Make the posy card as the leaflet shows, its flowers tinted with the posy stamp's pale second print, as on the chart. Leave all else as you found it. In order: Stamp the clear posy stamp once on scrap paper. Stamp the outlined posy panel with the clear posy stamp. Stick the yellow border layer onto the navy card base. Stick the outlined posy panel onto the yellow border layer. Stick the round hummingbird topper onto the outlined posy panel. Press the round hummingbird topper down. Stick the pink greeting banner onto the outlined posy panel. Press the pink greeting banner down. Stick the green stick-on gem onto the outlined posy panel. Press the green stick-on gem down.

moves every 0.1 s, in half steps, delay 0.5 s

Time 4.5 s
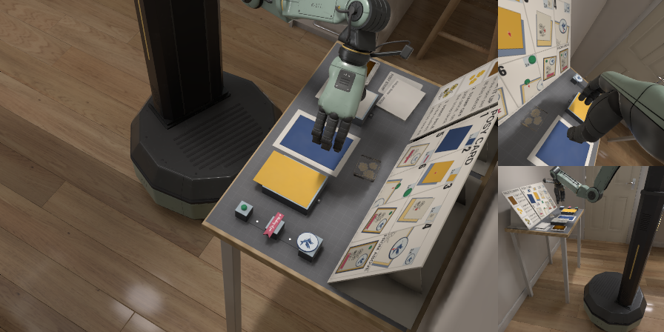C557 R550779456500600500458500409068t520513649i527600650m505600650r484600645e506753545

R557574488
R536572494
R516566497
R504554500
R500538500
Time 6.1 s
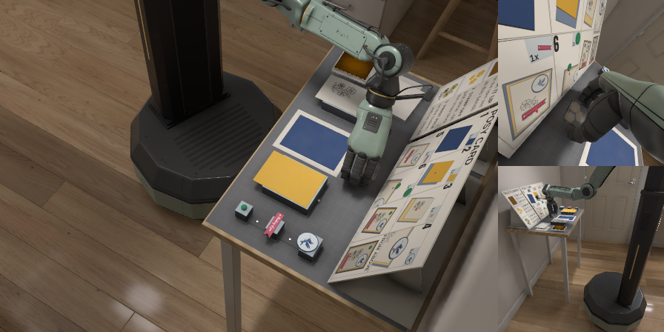C557 R569809452500600500459500409067t520513649i527599650m505599650r484599645e515747541

Rt501522496i500490498m500496498
R500498500t502529494i500485497m500493498
R500486500m500491498
R500472500t502528493i499481496m500488497r500497500
R500458502t502528494
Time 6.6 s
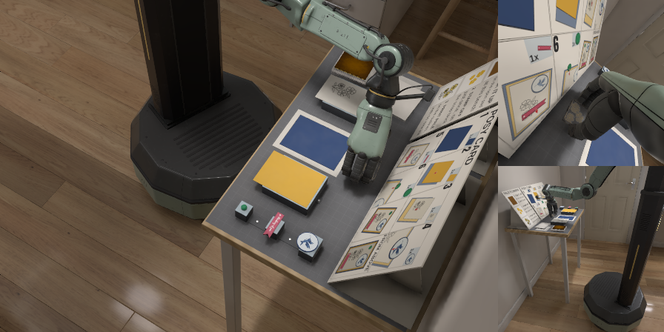C557 R569809452500600500459500409054t520518649i527591651m505590651r484586645e515747541

R501450508
R500456528500494500500
R501466552500486500500
R502482568500476500500
R501496576500468500500
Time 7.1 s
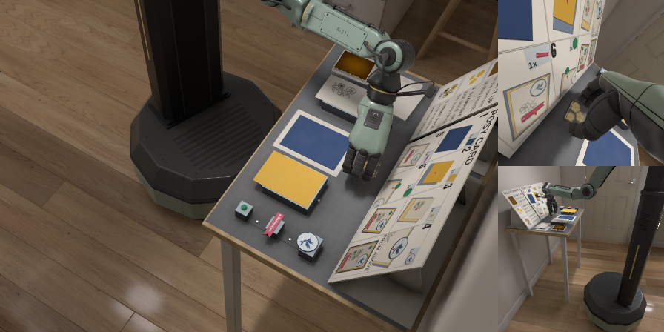C557 R569805452500600500459500409051t520521648i527591650m505592650r484586645e515747541

R501502580502464502500
R501502578502464500500
R503502576502464500500
R501504578502464500500
R501502578500464500500
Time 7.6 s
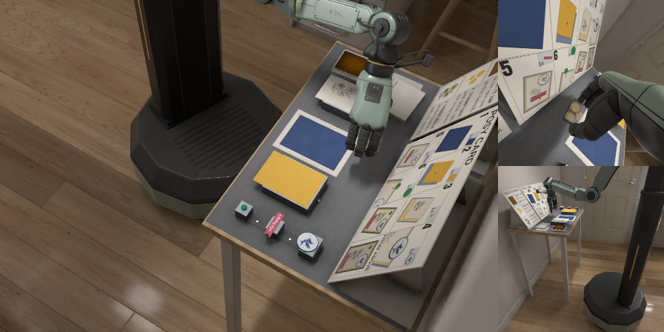C557 R569796462500600499469500405051t520521649i527591650m505591650r484584645e510752549

R501502578500464500500
R503502580502464500500
R503502578502464500500
R501502578502464500500
R501502578502464500500
